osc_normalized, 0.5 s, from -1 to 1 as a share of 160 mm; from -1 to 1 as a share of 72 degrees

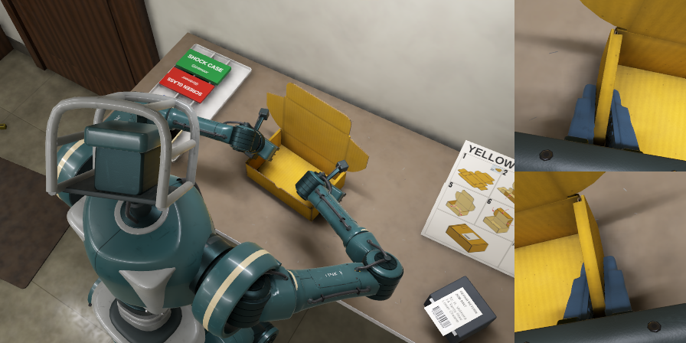R 522 -116 35, 54 0 -84, -1 -100 0, 9. L 525 118 38, 55 2 -83, -1 -100 -4, 11. Base. Camera -171 -498 1366, 39 37 -84, 65 -76 -4

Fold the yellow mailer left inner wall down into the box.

[0.000, 0.000, 0.000, 0.000, 0.000, 0.000, 1.00, -0.002, -0.005, 0.000, 0.001, 0.001, 0.000, 0.92, 0.000, 0.000, 0.000]
